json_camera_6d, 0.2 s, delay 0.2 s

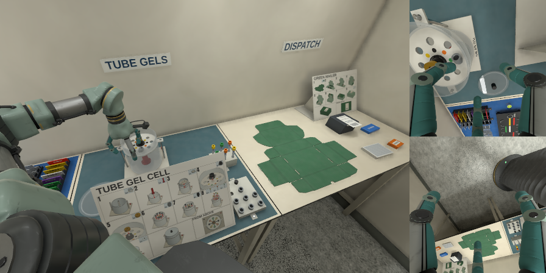R 542 216 59, 0 76 65, -84 -35 41, 142, tips 0 -82 147, 71 41 147, -71 41 147. L -308 54 695, 0 76 65, 62 51 -59, 90, tips 0 53 147, 46 -26 146, -46 -27 147. Base. Head 33 40. Camera 1549, 0 -76 -65
{"right": {"position": [0.542, 0.216, 0.059], "rotation": [-0.542, 0.542, -0.642, -0.841, -0.350, 0.413], "gripper": 0.142, "thumb": [0.000, -0.082, 0.147], "index": [0.071, 0.041, 0.147], "middle": [-0.071, 0.041, 0.147]}, "left": {"position": [-0.308, 0.054, 0.695], "rotation": [0.783, -0.403, 0.473, 0.621, 0.511, -0.594], "gripper": 0.090, "thumb": [0.000, 0.053, 0.147], "index": [0.046, -0.026, 0.146], "middle": [-0.046, -0.027, 0.147]}, "base": [0.000, 0.000, 0.000], "head": [0.572, 0.701]}

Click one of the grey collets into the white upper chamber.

{"right": {"position": [0.541, 0.216, 0.059], "rotation": [-0.542, 0.543, -0.642, -0.841, -0.350, 0.413], "gripper": 0.142, "thumb": [0.000, -0.082, 0.147], "index": [0.071, 0.041, 0.147], "middle": [-0.071, 0.041, 0.147]}, "left": {"position": [-0.328, 0.058, 0.691], "rotation": [0.778, -0.407, 0.479, 0.628, 0.507, -0.590], "gripper": 0.091, "thumb": [0.000, 0.053, 0.147], "index": [0.047, -0.026, 0.146], "middle": [-0.046, -0.027, 0.147]}, "base": [0.000, 0.000, 0.000], "head": [0.571, 0.700]}
